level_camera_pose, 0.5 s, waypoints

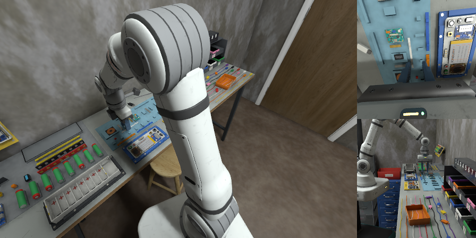R -235 512 440, 0 100 0, 71 0 -71, 28. Camera 557, 0 73 68, 100 0 0
R441628360500600500571500429028

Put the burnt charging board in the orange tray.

R456629335500600500571500429028
